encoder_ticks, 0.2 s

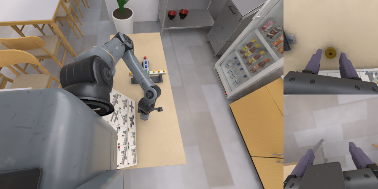R joints 9 -2 1 97 -21 -95 20, 520 -214 964, 21 0 -98, 0 -100 0, 94. L joints 17 65 -66 124 -62 -46 -65, 207 279 887, 0 0 -100, -27 -96 0, 47. Torso joints 581. Base. Head 85 65. Camera 165 61 1692, 4 43 -90, 100 -9 0
2155,2025,2061,3156,1809,967,2272,94,2243,2785,1295,3464,1338,1528,1313,47,581,0,0,2048,3015,2784

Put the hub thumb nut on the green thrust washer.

2155,2025,2061,3156,1809,967,2272,94,2229,2774,1287,3431,1382,1523,1268,47,581,0,0,2048,3014,2784
